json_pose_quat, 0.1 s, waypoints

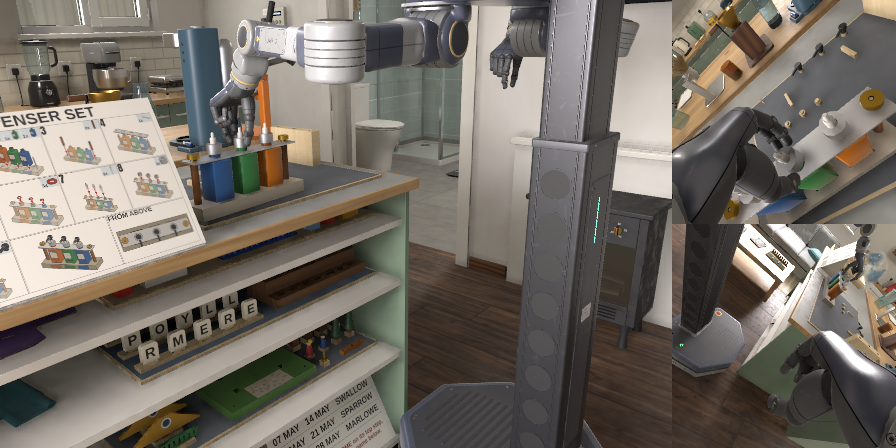R 270 -438 1094, 0 0 -100, -4 100 0, 18, tips 15 24 124, 15 70 126, 7 43 74, -10 40 66, -21 39 59. L 452 408 1037, -1 1 -100, -100 3 1, 36, tips 14 -22 124, 24 -72 125, 6 -72 125, -10 -41 59, -22 -41 53. Base. Camera -574 1143 1247, 67 -67 -32, -71 -70 -3
{"right": {"position": [0.270, -0.438, 1.094], "rotation": [0.001, 0.020, -1.000, -0.001], "gripper": 0.018, "thumb": [0.015, 0.024, 0.124], "index": [0.015, 0.070, 0.126], "middle": [0.007, 0.043, 0.074], "ring": [-0.010, 0.040, 0.066], "little": [-0.021, 0.039, 0.059]}, "left": {"position": [0.452, 0.408, 1.037], "rotation": [0.000, 0.698, -0.716, -0.004], "gripper": 0.036, "thumb": [0.014, -0.022, 0.124], "index": [0.024, -0.072, 0.125], "middle": [0.006, -0.072, 0.125], "ring": [-0.010, -0.041, 0.059], "little": [-0.022, -0.041, 0.053]}, "base": [0.000, 0.000, 0.000]}

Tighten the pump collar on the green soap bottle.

{"right": {"position": [0.269, -0.438, 1.094], "rotation": [0.001, 0.018, -1.000, -0.001], "gripper": 0.017, "index": [0.015, 0.071, 0.126], "middle": [0.007, 0.043, 0.075], "ring": [-0.010, 0.041, 0.066], "little": [-0.022, 0.039, 0.060]}, "left": {"position": [0.453, 0.408, 1.037], "rotation": [-0.001, 0.904, -0.427, -0.003], "thumb": [0.014, -0.021, 0.124], "middle": [0.006, -0.073, 0.125], "ring": [-0.010, -0.041, 0.065], "little": [-0.022, -0.040, 0.058]}, "base": [-0.001, 0.000, 0.000]}
